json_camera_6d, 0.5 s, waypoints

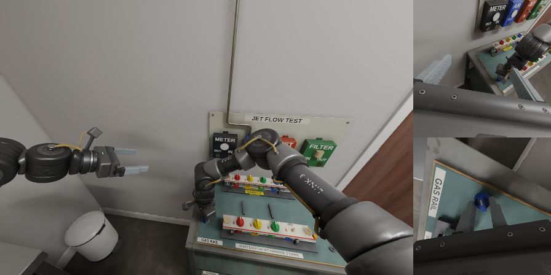R -7 383 662, 0 84 55, -51 -47 72, 27. L -245 80 491, 65 9 75, 67 40 -63, 110. Base. Camera 722, 0 -84 -55
{"right": {"position": [-0.007, 0.383, 0.662], "rotation": [-0.861, 0.280, -0.425, -0.509, -0.469, 0.722], "gripper": 0.027}, "left": {"position": [-0.245, 0.080, 0.491], "rotation": [0.356, -0.913, -0.198, 0.668, 0.397, -0.630], "gripper": 0.110}, "base": [0.000, 0.000, 0.000]}

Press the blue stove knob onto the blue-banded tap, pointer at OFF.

{"right": {"position": [-0.006, 0.380, 0.661], "rotation": [-0.862, 0.279, -0.423, -0.507, -0.473, 0.721], "gripper": 0.000}, "left": {"position": [-0.244, 0.079, 0.490], "rotation": [0.356, -0.913, -0.198, 0.668, 0.397, -0.630], "gripper": 0.110}, "base": [0.000, 0.000, -0.001]}
